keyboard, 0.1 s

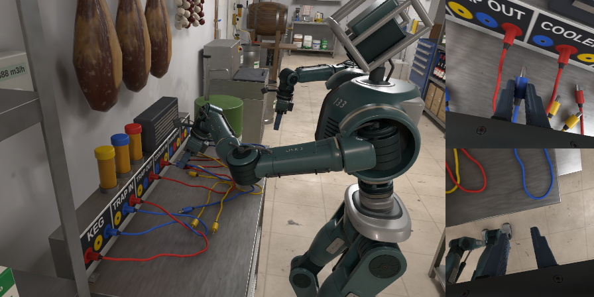R 242 507 1357, -14 99 2, 18 1 98, 32. L -125 545 1061, -47 88 3, 7 0 100, 16. Base. Camera 647, 1 42 91, 100 -3 0

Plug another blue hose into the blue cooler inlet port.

L> a8 f8 w6 e2 x16
